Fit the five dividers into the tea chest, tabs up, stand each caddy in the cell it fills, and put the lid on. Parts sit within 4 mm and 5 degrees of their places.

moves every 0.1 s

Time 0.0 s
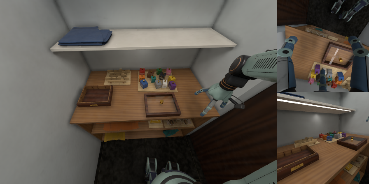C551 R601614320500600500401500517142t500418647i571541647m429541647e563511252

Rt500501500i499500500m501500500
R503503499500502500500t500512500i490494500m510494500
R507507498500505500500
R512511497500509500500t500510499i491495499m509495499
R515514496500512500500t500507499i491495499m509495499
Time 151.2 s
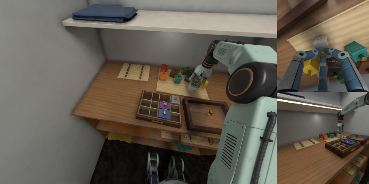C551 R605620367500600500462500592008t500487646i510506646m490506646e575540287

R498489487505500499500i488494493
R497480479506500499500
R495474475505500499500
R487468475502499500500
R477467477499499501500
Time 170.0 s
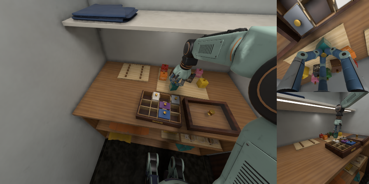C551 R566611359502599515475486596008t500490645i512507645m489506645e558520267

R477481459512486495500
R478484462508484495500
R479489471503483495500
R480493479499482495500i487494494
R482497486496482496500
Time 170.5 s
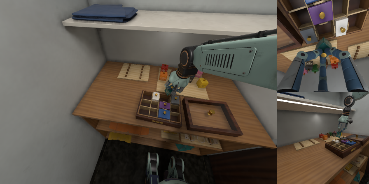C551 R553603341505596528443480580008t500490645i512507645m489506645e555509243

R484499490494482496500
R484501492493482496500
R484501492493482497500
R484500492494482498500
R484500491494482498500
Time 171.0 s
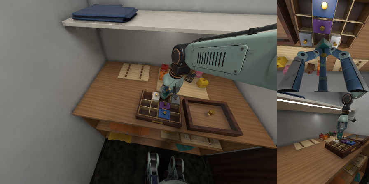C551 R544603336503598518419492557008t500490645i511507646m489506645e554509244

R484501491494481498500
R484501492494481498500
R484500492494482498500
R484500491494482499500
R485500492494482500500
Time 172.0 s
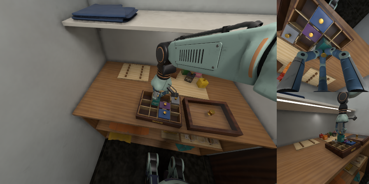C551 R530604328500600501400500505008t500490645i511507646m489506645e552511249

R498502499
R498501500500499500500
R499500500
hold
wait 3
R501500500
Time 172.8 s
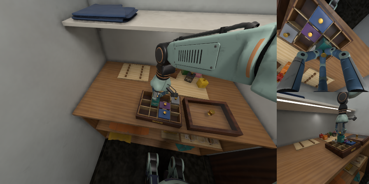C551 R529605328500600500400500503008t500490645i511507646m489506645e552511249

R502502500499501500500
R502503500
R501505500
R501506500
R501506500
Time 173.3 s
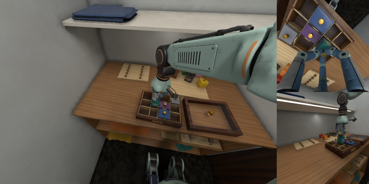C551 R530607328500600499400500504008t500490645i511507646m489506645e552511250

R500505500m513495493
R500505500
R500506500
R500505500
R500504500
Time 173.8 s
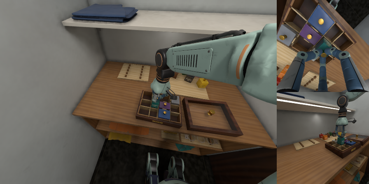C551 R530610328500600499400500504008t500490645i511507646m489506645e552511251

R500505500
R500505500
R500505500
R500505500t500507496i486495492
R500506500
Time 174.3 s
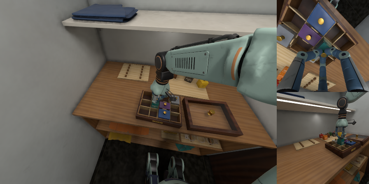C551 R530613328500600499400500504008t500490645i511507645m489506645e551512252

R500506500
R500505500
R500505500
R500505500
R500505500
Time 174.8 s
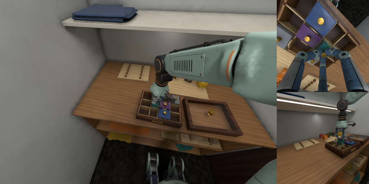C551 R530616328500600499400500504008t500490645i511507645m489506645e551512254

R500505500
R500505500
R500505500
R500505500
R500506500
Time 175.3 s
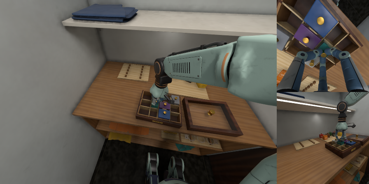C551 R530618328500600499400500504008t500490645i511507645m489506645e551513255

R500506500
R500505500
R500504500t500506497m514496493
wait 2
R500500500
hold
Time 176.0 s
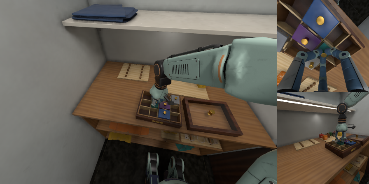C551 R530621328500600499400500504008t500490645i511507645m489507645e550513256

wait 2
Rt500504498i490496495m510497495
Rt500501500i497499499m503499499
Rt500499500i501501500m499501500
Rt500496500i503502500m497502500
R500501500t500493500i504503500m495503500
Rt500489500i508504500m492504500
Rt500488501i509504501m492505501
Rt500490501i508504501m492504501
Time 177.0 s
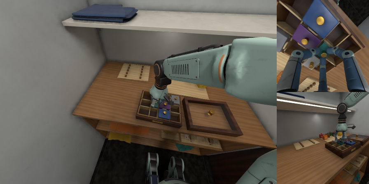C551 R530621328500600499400500504026t500479646i518511645m482510645e550513256

R500498500t500496501i506503501m494504501
R501490501t500499501m495503501
R506483503501501500500t500502501i499499501m501499501
R518485509502503500500i496498500m504498500
R531490515503506500500t500502500
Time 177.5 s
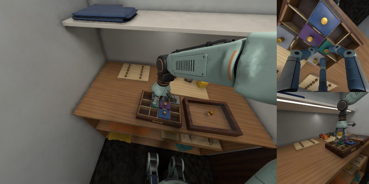C551 R533615330500600501400500506033t500477647i522513647m478513647e552512254

R541496520503508499500
R546499522504508499500
R547500523504508499500m501499500
R548500524504509500500
R548500524505509500500
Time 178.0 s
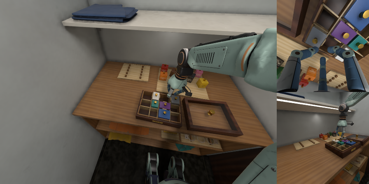C551 R558614341500600507402499521029t500478647i520511646m481511646e556514258

R548500524505509499500
R548500523505509499500
R548500524505509500500
R549500524505509500500
R548501523504509500500
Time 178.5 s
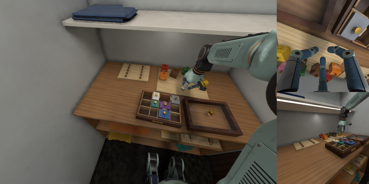C551 R584614354502599515407496537029t500478647i520511646m481511646e563519266

R548500524505509500500
R548500524505509501500
R548500523505509501500
R547500523505509501500
R545500522505508501500
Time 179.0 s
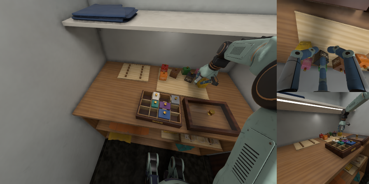C551 R610614367503597523415490551029t500478647i520511646m481511646e573529276

R542501521504508500500
R536501518504507500500
R528500514503505501500
R520499509502503501500
R513500507502503500500
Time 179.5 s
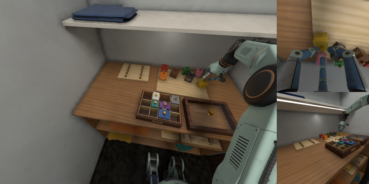C551 R628614375504596528421486560029t500478647i520511646m481511646e583539283

R507500504
hold
hold
hold
hold
R499504502497500500500t500506500i496498500m504498500
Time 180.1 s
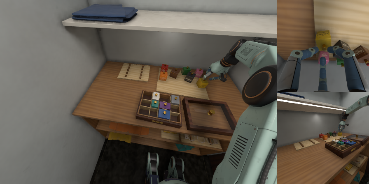C551 R630614376505596528422486561028t500478647i520511646m481511646e584540284

R498507504493500501500
R498511504489500502500t500506500i496498500m504498500
R499513503488500502500t500506500i496497500m504498500
R499511502490500501500t500506500i496497500m504498500
R499507501493500501500t500506500i496497500m504498500
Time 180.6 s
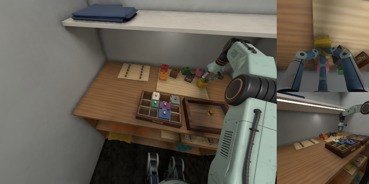C551 R629620377502599511422495563013t500487647i514508647m487508647e587554292

R500503500t500500499i499500500m504497500
Rt500504497i495497497m505497497
Rt500508496i490495494m510494494
R500500499m509495494
R499495493501500500500
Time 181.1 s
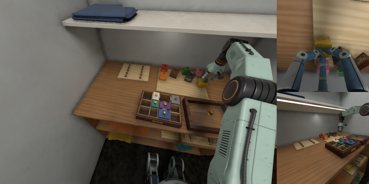C551 R629620376501600509422495563009t500490646i512508646m489506646e588557294

R498490485502500500500i491494495
R496488474503500499500
R495490463t500507496i490494495m509496495
R493489454i489493494m510495494
R493487450498500501500t500509495i488493493m511495493
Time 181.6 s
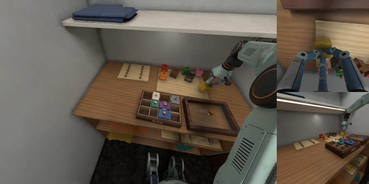C551 R626614358502599512422494563008t500490646i512507646m489506645e582535280

R491485449497500501500i488492493m512494494
R489484449497500501500
R485482451
R479481454498500500500
R469484461498502500500
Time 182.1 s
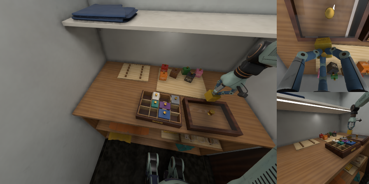C551 R617605333502599510423495563008t500490646i512507646m490506646e571517260

R459490468498504500500
R452495474499504501500
R449498479499505501500
R448500480499505501500
R449500481499505501500
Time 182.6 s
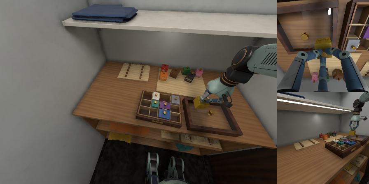C551 R594603321503600509428496569008t500490646i512507646m490506646e557509242

R449499481499505501500
R449499481500505501500
R450500481500505501500
R454500482499505501500i487493493m512495493
R460500485499504501500
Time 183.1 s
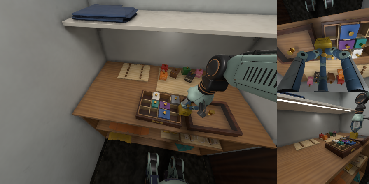C551 R565603310503600508435496576008t500490646i512507646m490506646e554506226

R468500488500503501500
R478501492500502501500
R487502496
R493502499499501500500
R497501500
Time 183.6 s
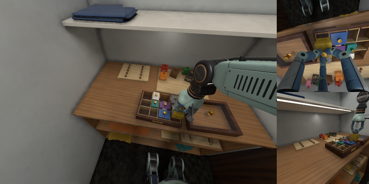C551 R556604307504600508438496578008t500490646i512507646m490506645e556505222

R499500500500500501500
hold
hold
R500500500
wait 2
R500500500499500500500
